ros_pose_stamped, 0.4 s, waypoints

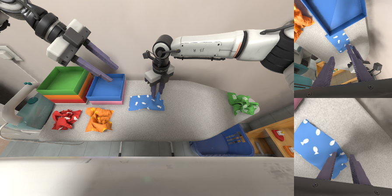R 474 -55 911, 0 0 -100, 58 -82 0, 39. L 439 138 1090, 0 -62 -79, 94 -27 21, 49. Base. Head 0 55. Camera 142 0 1344, 57 0 -82, 0 -100 0
right_pose: {position: {x: 0.4745, y: -0.0550, z: 0.9113}, orientation: {x: 0.953, y: 0.302, z: 0.000, w: 0.000}}
right_gripper: {position: 0.0390}
left_pose: {position: {x: 0.4394, y: 0.1379, z: 1.0898}, orientation: {x: 0.773, y: 0.543, z: -0.188, w: 0.268}}
left_gripper: {position: 0.0493}
base: {forward: 0.0000, left: 0.0000, turn_left: 0.000}
head: {pan: 0.001, tilt: 0.959}

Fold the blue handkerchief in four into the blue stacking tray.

right_pose: {position: {x: 0.4782, y: -0.0577, z: 0.9024}, orientation: {x: 0.954, y: 0.301, z: 0.000, w: 0.000}}
left_pose: {position: {x: 0.4393, y: 0.1378, z: 1.0895}, orientation: {x: 0.774, y: 0.542, z: -0.188, w: 0.268}}
base: {forward: 0.0002, left: 0.0000, turn_left: 0.000}
head: {pan: -0.001, tilt: 0.958}
